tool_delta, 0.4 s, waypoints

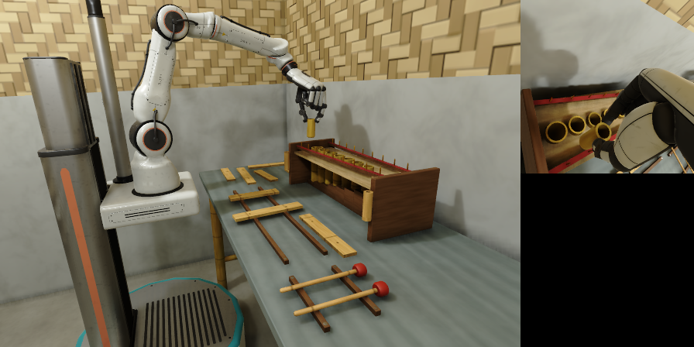R 197 137 1192, 0 100 0, 88 0 -48, 12, tips 22 43 176, 22 90 177, 9 63 89, -15 60 80, -31 59 73. Base. Camera 434, -1 29 96, 100 4 0

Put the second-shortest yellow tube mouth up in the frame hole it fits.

R410626505499500503488t502522493i503478493m500500500r500501500l501500500 B500500500
